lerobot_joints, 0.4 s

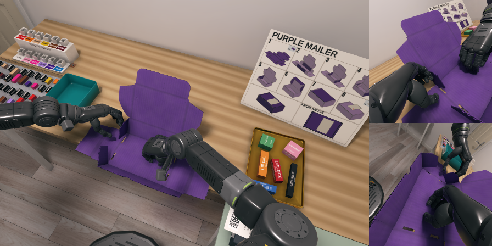R joints 63 37 -88 93 86 -43 -32, 427 -57 17, 0 0 -100, 16 99 0, 20, tips 16 31 123, 21 66 125, 4 66 125, -12 68 121, -28 70 109. L joints 51 52 -77 101 58 -24 33, 476 123 53, 1 -43 -90, -89 41 -20, 38, tips 15 -20 124, 21 -73 125, 4 -74 125, -12 -74 122, -28 -76 109. Torso joints 334. Base. Camera 132 -253 754, 54 18 -83, 34 -94 2
{"right_j1.pos": 63.0, "right_j2.pos": 37.0, "right_j3.pos": -87.9, "right_j4.pos": 93.2, "right_j5.pos": 85.7, "right_j6.pos": -43.3, "right_j7.pos": -32.0, "right_grip.pos": 21, "right_thumb_x.pos": 16.3, "right_thumb_y.pos": 30.9, "right_thumb_z.pos": 123.4, "right_index_x.pos": 21.3, "right_index_y.pos": 65.8, "right_index_z.pos": 124.5, "right_middle_x.pos": 4.3, "right_middle_y.pos": 65.9, "right_middle_z.pos": 124.7, "right_ring_x.pos": -12.3, "right_ring_y.pos": 67.9, "right_ring_z.pos": 121.2, "right_little_x.pos": -27.8, "right_little_y.pos": 69.7, "right_little_z.pos": 109.3, "left_j1.pos": 51.3, "left_j2.pos": 52.0, "left_j3.pos": -76.6, "left_j4.pos": 101.0, "left_j5.pos": 58.4, "left_j6.pos": -23.9, "left_j7.pos": 33.5, "left_grip.pos": 40, "left_thumb_x.pos": 15.2, "left_thumb_y.pos": -20.0, "left_thumb_z.pos": 124.3, "left_index_x.pos": 20.5, "left_index_y.pos": -73.0, "left_index_z.pos": 125.4, "left_middle_x.pos": 3.8, "left_middle_y.pos": -74.0, "left_middle_z.pos": 125.2, "left_ring_x.pos": -12.3, "left_ring_y.pos": -74.0, "left_ring_z.pos": 121.7, "left_little_x.pos": -27.8, "left_little_y.pos": -75.9, "left_little_z.pos": 109.1, "t1.pos": 334.4, "forward.pos": 0.0, "left.pos": 0.0, "turn_left.pos": 0.0}

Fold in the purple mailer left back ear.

{"right_j1.pos": 61.7, "right_j2.pos": 36.8, "right_j3.pos": -88.4, "right_j4.pos": 92.1, "right_j5.pos": 85.5, "right_j6.pos": -42.3, "right_j7.pos": -33.3, "right_grip.pos": 25, "right_thumb_x.pos": 15.0, "right_thumb_y.pos": 27.8, "right_thumb_z.pos": 124.5, "right_index_x.pos": 21.3, "right_index_y.pos": 67.2, "right_index_z.pos": 125.0, "right_middle_x.pos": 4.3, "right_middle_y.pos": 67.0, "right_middle_z.pos": 125.2, "right_ring_x.pos": -12.7, "right_ring_y.pos": 68.3, "right_ring_z.pos": 121.7, "right_little_x.pos": -27.8, "right_little_y.pos": 70.3, "right_little_z.pos": 109.3, "left_j1.pos": 42.2, "left_j2.pos": 37.8, "left_j3.pos": -66.2, "left_j4.pos": 103.6, "left_j5.pos": 22.0, "left_j6.pos": -48.7, "left_j7.pos": 60.3, "left_grip.pos": 41, "left_thumb_x.pos": 15.3, "left_thumb_y.pos": -20.3, "left_thumb_z.pos": 124.3, "left_index_x.pos": 22.0, "left_index_y.pos": -74.9, "left_index_z.pos": 125.3, "left_middle_x.pos": 3.8, "left_middle_y.pos": -74.0, "left_middle_z.pos": 125.1, "left_ring_x.pos": -12.3, "left_ring_y.pos": -74.1, "left_ring_z.pos": 121.7, "left_little_x.pos": -27.8, "left_little_y.pos": -75.6, "left_little_z.pos": 109.1, "t1.pos": 333.8, "forward.pos": -0.2, "left.pos": 0.0, "turn_left.pos": 0.0}
